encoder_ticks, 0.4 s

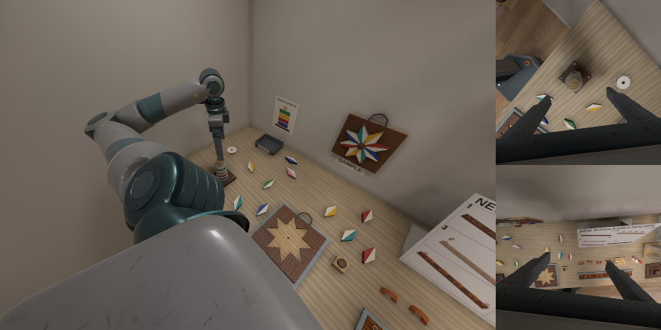R joints 125 -5 -127 28 -40 105 -152, 723 -39 527, 0 0 -100, 0 -100 0, 128. L joints 121 114 -106 127 -92 107 -12, 270 599 201, -1 -1 -100, 44 90 -1, 128. Torso joints 733. Base. Head 60 46. Camera 94 73 659, 35 59 -73, 86 -50 0
3473,1987,601,2364,1596,3242,318,128,3422,3349,841,3490,997,3268,1909,128,733,0,0,2048,2727,2575

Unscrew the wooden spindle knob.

3472,1985,601,2361,1596,3244,317,128,3379,3361,859,3488,986,3240,1946,128,733,0,0,2048,2725,2573
